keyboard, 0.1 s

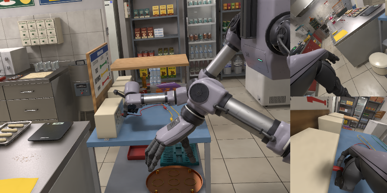R -157 555 1435, -38 92 6, 27 5 96, 1, tips 13 34 107, 22 55 109, 5 45 63, -12 43 56, -28 40 51. L 38 411 687, 0 100 0, 100 0 0, 96, tips 15 12 123, 26 -105 124, 5 -106 125, -16 -106 122, -40 -102 103. Base. Camera 596, -3 30 95, 100 9 0

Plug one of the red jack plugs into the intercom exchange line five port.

R> d2 f1 q1 x1 thumb -2 0 -1
